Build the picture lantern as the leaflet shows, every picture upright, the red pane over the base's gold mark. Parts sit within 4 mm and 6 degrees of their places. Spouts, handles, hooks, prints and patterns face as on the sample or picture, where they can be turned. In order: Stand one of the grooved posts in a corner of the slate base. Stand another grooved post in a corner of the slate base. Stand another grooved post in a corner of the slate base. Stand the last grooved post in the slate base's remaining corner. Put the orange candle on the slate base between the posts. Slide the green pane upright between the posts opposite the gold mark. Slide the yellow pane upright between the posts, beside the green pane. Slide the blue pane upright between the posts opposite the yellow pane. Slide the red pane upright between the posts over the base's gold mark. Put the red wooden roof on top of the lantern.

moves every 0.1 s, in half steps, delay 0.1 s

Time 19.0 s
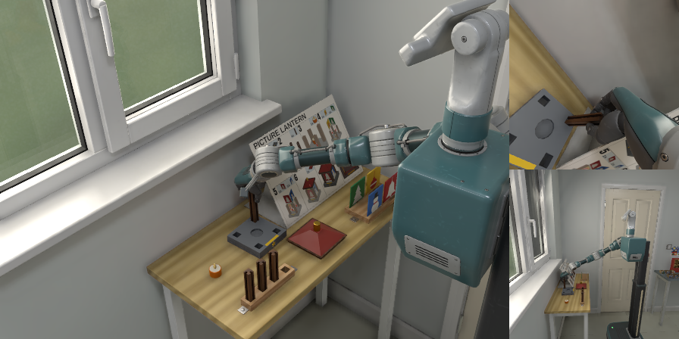C536 R485779599521595522421503562005t515533623i516561625m507545563r490543556l478542551e574710559

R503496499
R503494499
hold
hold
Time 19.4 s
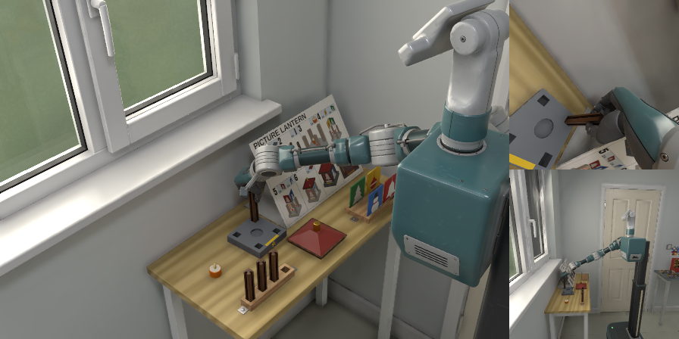C536 R486779600522595522421504562005t515533623i517561625m507545563r490543556l478542551e575710559

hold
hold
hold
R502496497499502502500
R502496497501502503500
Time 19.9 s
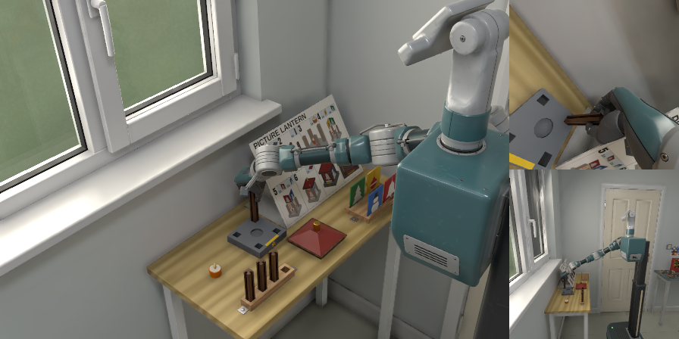C536 R486779600521595522422503562005t515533623i517561625m507545563r490543556l478542551e575710559

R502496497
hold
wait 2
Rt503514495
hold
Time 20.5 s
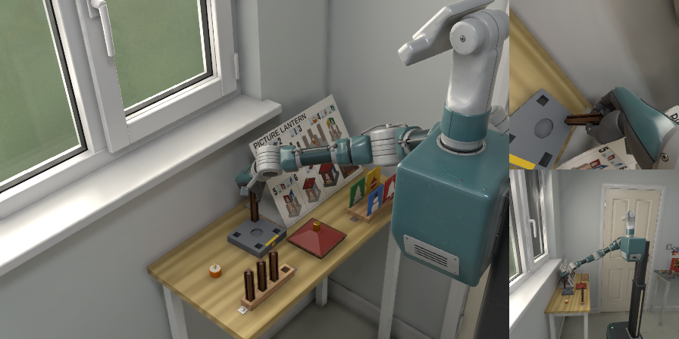C536 R486779600521595522422502562005t515533623i517561625m507545563r490543556l478542551e576711559

hold
Rt501507498i500492498
R501498496t499500500i500501500
Rt499499500
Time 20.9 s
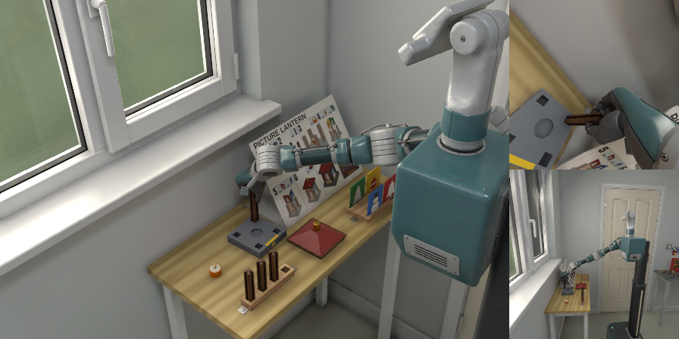C536 R486778600521595522422502562006t516533624i516562625m507545563r490543556l478542551e576711559

Rt500499500i501502500
R501500498t500498500i500502500
R501498498t500497500i500502500
R501486498t500496500i500503500
R501472496i500503500m500499502r500499502l500499501e504484512
R501460496t500497500i499503500m500499506r500498504l500499504e504480515
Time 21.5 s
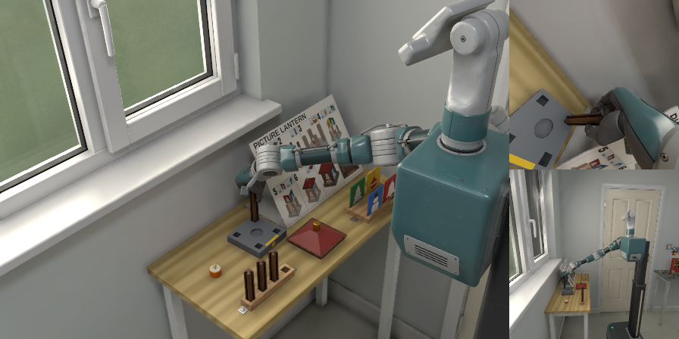C536 R486778600521595522422503562012t516529624i517565625m507545563r490543556l478542551e576710559

R502458497r500496505l500499503
R499462497m500500506r500498506l501499505
R499470497i499500500m500500506r500500504l500500503
R501482496r500501503l500500503
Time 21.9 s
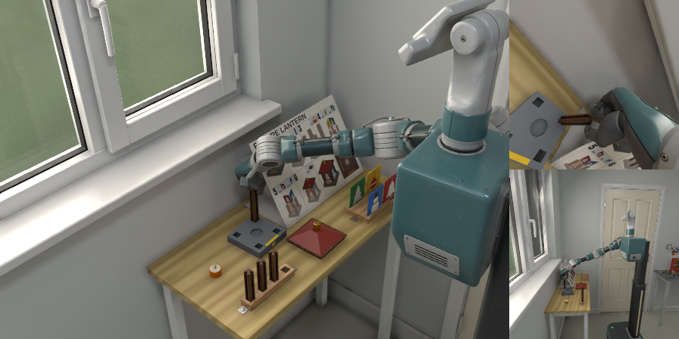C536 R486770600521595522422502563015t515526624i516568626m507544569r490540561l478540555e577707562

R502492497m500499503r500500502l500500502
Rt500499501m499500502r500500502
Rr500500502
R499500497499498502500t500501501i500497500l501499502
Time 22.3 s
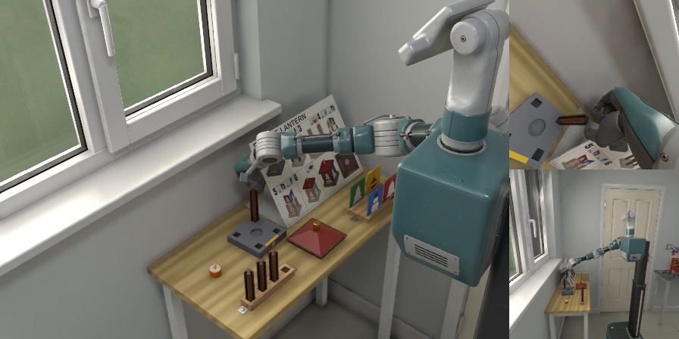C536 R486767600521595522422503563016t515525624i515568626m506543574r490541565l478540558e578706563

R499498497497498505500t500505500i500495500
R499498497492500509500t500506500i500494500
R499498497491500510500t499506500i500494500
R498498499492500509500t500505500i501494500
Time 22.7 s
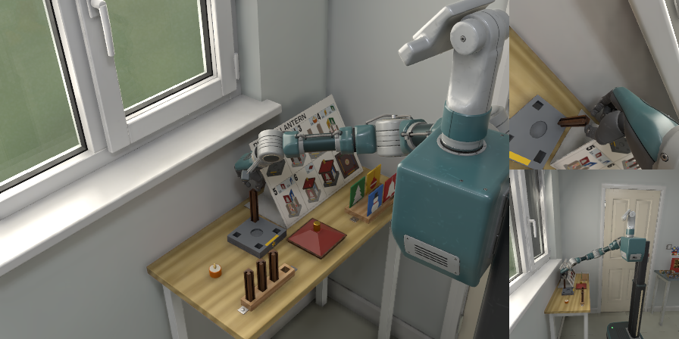C536 R486768599516597517421501562008t515531625i515563626m506544574r490541566l479539560e580707563

R499498497496500507500t500505500i501494500
R499496497498500503500t500505500i501494500
Rt500505500i500494500
Rt500505500i501494500
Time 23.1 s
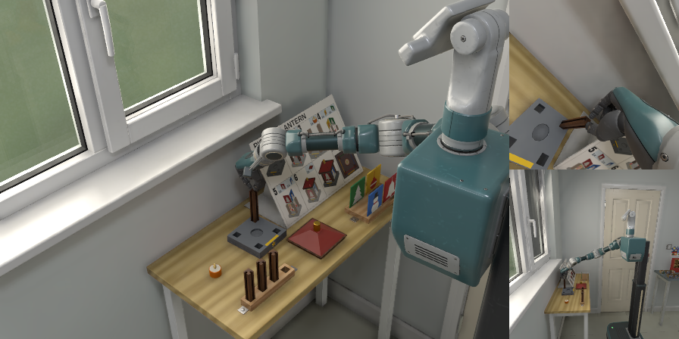C536 R485767599513598515421501562000t515536625i516556626m506544574r490541566l479539560e581707564

Rt500505500i501495500
Rt500506499
Rt500506498i500493498m500500499l500500499
Rt501511496i502487496m501500497r500500497l500500498
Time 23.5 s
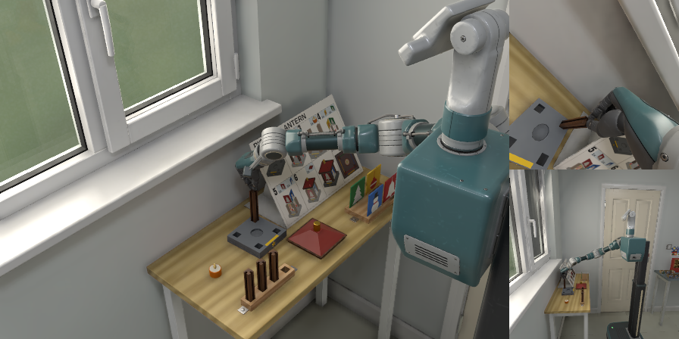C536 R485767599513598515421501562000t515540625i517553626m506544574r490541566l479539560e581707564

Rt500504498i500493498l501500497
Ri501495498m500500497r500500497
R499500497m500500497r500500497l500500497
R501504496m500500497l500501498
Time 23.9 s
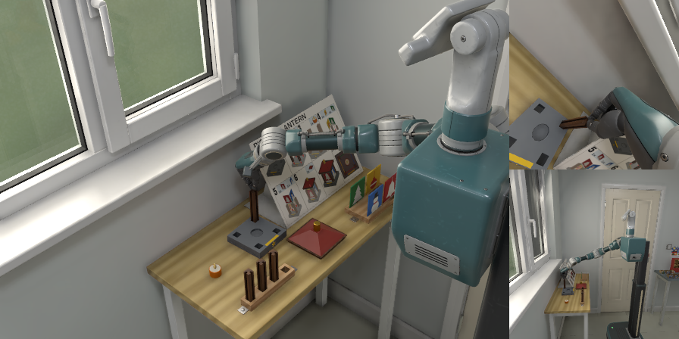C536 R485768599513598515421501562000t515540624i517551625m506544570r490540562l479539556e580707564

R501510496501502498500t501504499i501496499r500501498
R503514495
R502518494
R502520494t501506498i501492497
